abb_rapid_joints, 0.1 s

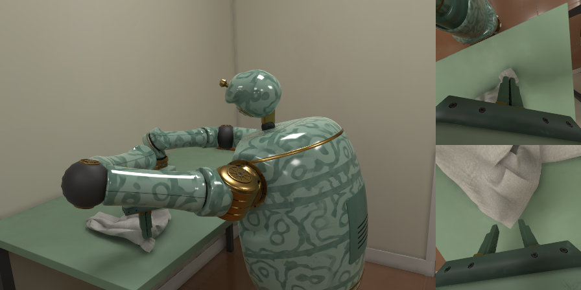R joints 103 10 -82 82 128 -121 18, 539 -6 48, 0 -2 -100, 99 10 0, 42. L joints 131 57 -113 133 131 -97 67, 401 225 56, -1 0 -100, 57 82 -1, 2. Torso joints 203. Base. Camera -308 953 548, 52 -82 -24, -85 -52 -5
T_ROB_R: MoveAbsJ [102.8,9.8,-82.4,82.4,128.3,-121.0,17.8], vmax, fine, tool0;
T_ROB_R: g_MoveTo 42.3;
T_ROB_L: MoveAbsJ [131.4,56.8,-112.6,132.9,130.6,-96.8,67.1], vmax, fine, tool0;
T_ROB_L: g_MoveTo 1.6;
Set_torso [202.8];
Set_base [0.0,0.0,0.0];

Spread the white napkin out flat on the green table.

T_ROB_R: MoveAbsJ [101.1,9.2,-82.6,82.1,125.9,-119.7,17.3], vmax, fine, tool0;
T_ROB_L: g_MoveTo 0.1;
Set_base [0.0,0.2,0.0];
